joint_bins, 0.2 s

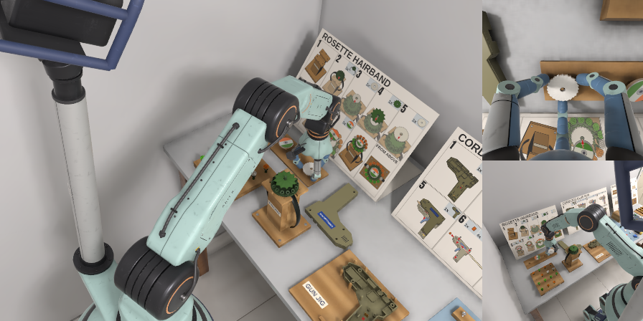R joints -19 48 77 -4 48 -39, 545 200 825, -1 0 -100, 49 87 0, 50, tips 0 -33 147, 29 17 147, -28 16 147. Torso joints 261. Base. Camera -145 -451 1959, 36 53 -76, 83 -56 0

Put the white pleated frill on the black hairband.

128 128 128 128 128 128 61 128 128 128 127 127 127 129 127 127 128 128 128 128
